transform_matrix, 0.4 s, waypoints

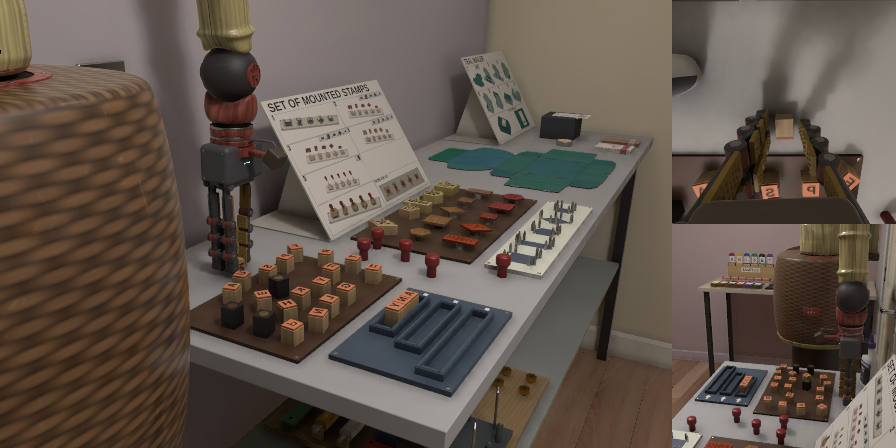R 530 166 24, -1 2 -100, 100 9 0, 35. Camera -181 -488 395, 79 52 -32, 55 -84 1
matrix: -0.085 0.996 -0.006 0.530 0.996 0.086 0.018 0.166 0.018 -0.004 -1.000 0.024; gripper: 0.035

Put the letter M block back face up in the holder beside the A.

matrix: -0.078 0.996 -0.043 0.533 0.874 0.090 0.477 0.155 0.479 -0.001 -0.878 0.036
